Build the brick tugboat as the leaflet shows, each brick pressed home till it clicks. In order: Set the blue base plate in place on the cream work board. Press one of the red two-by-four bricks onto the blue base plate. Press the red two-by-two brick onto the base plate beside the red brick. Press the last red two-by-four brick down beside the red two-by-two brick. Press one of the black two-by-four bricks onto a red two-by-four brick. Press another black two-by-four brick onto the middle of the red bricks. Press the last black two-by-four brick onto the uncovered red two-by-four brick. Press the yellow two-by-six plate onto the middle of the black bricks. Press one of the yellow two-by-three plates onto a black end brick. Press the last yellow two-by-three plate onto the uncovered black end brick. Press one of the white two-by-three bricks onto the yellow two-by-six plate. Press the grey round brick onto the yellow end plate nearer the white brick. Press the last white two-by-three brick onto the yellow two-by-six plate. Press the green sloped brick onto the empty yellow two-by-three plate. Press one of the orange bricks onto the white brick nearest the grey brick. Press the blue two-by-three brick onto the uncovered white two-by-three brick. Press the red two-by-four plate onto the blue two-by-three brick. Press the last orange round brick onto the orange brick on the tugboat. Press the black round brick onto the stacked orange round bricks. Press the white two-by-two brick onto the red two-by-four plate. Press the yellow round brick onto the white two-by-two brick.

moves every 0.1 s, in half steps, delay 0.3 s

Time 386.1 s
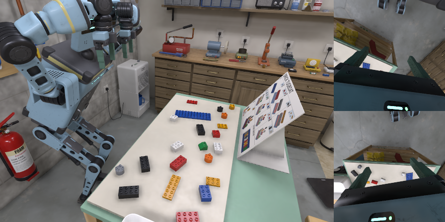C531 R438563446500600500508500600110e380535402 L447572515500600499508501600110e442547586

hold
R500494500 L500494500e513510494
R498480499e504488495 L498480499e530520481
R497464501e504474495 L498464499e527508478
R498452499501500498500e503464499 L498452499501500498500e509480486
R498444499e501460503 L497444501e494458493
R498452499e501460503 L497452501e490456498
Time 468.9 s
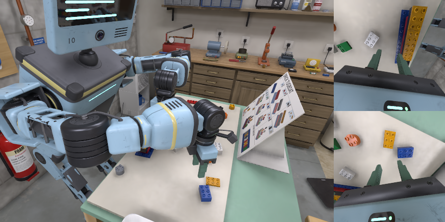C531 R530625360500600500514500401044e460569334 L504621416500600499410500544044e518571494

R534508500498524499500 L580498566500520500500e492504563
R521504501499516497500 L580500566500518500500
R511502500501508498500 L581500564500518500500
L581500564500520500500
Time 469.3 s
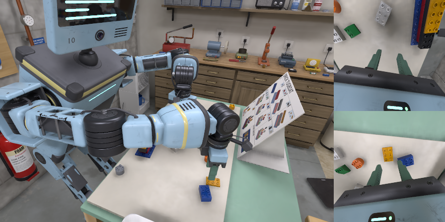C531 R540627360499600500489500401044e466572345 L521621431500600500418500557044e516573509

R500500500500500500500 L580500566501520498500
L577500563501518498500
L559500548500514500500
L538500531500510500500
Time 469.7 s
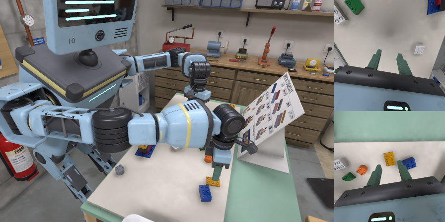C531 R542628360500600500484500401044e467573346 L538621446499600500427500568044e514575519

L519500513
hold
L500500500
hold
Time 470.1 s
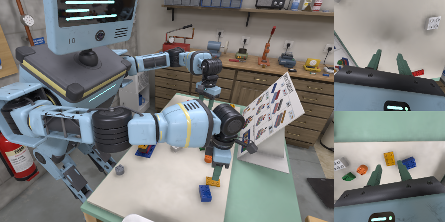C531 R542628360500600500484500401044e466573346 L549621456500600499433500575044e513576523

R500502500
R502510501500502500500
R502518501
R500530500500502500500
R501540498500502500500
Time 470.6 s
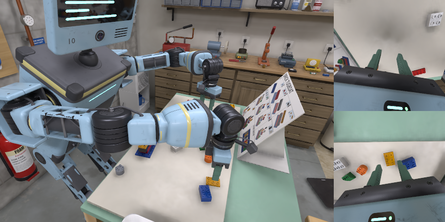C531 R542628360500600500483500401044e467573346 L550621456500600500433500575044e513576523

R501540498
R500532500500502500500
R499520502
R500510500
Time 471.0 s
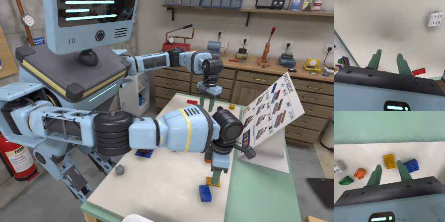C531 R542635360500600500482500402044e467577346 L550621456500600500433500575044e513576523

R500502500
hold
hold
R500500500500500500460
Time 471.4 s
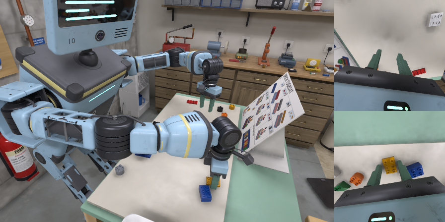C531 R542639360500600500481500402044e467579346 L550621456500600500433500575044e513576523

R500500500500500500460
R500500500500500500461
hold
R500498500
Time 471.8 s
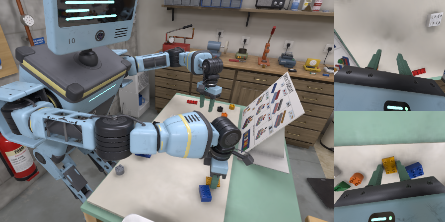C531 R542639360500600500481500402031e467578346 L550621456500600500433500575044e513576523

R499484502500498500500
R496468505500496500500
R485460518500488500500
R472464535500480500500
R462474550500470500500
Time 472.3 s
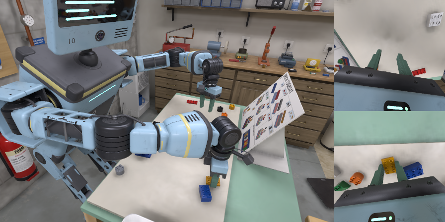C531 R542636360500600500482500402031e467577346 L550621456500600500433500575044e513576523

R458486557499464502500
R454490560499462502500
R454492562502462501500
R454492562502462501500e493482491
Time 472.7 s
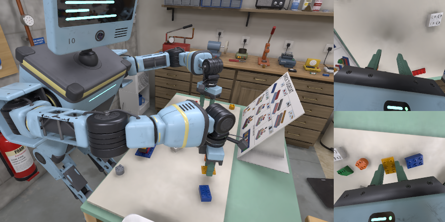C531 R536630369500600500500500400031e464571341 L550621456500600500433500575044e513576523

R454492562500464500500
R454492562500464500500
R454492562501462503500 L500500500
R456490562501462503500
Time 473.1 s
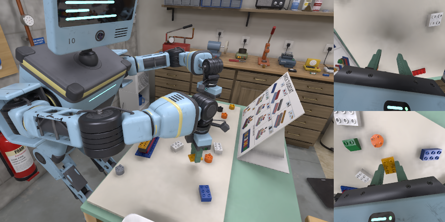C531 R525628382500600500528500404031e462568339 L550621456500600500433500575044e513576523

R456492562500462500500
R454492560500462500500
R454492562500462500500
R454492562500464500500
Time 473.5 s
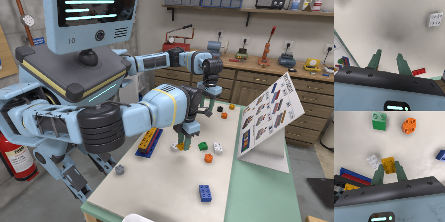C531 R515626395500600500554500416031e463566340 L550621456500600500433500575044e513576522

R454492562502462501500
R454492562501462503500
R454492560499464502500e510488531
R456492561500464500500e509486533
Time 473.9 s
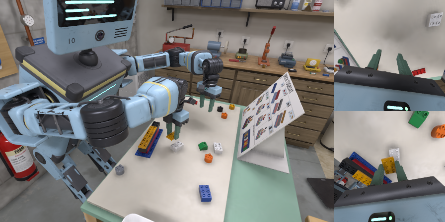C531 R505624409501600500575499434031e464565345 L550621456500600500433500575044e513576522

R456492561500462500500
R458498555500466500500
R466500547502472501500
R479504528502482501500
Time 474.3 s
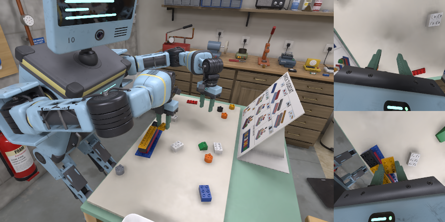C531 R495623422500600500591500458031e466563352 L550621456500600500433500575044e513576522

R491508514
R497506503500498500500
hold
hold
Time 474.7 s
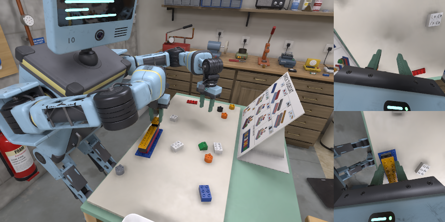C531 R488623430500600500597500475031e468563356 L550621456500600500433500575044e513576522

hold
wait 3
R502504501
R502510501500502500500
R500512500
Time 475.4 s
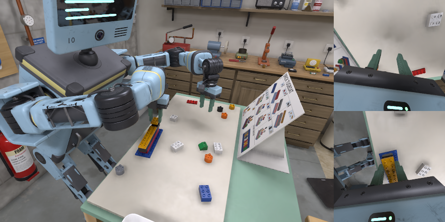C531 R488623430500600500597500475031e468563356 L550621456500600500433500575044e513575523

R500510500500502500500
R501510498
R499510497
R494506498
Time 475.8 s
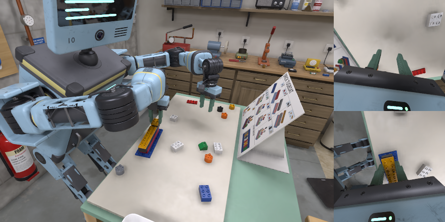C531 R488625430500600500597500474031e468564357 L550621456500600500433500575044e513576523

R494504498
R499504497
R503506497
R503514499
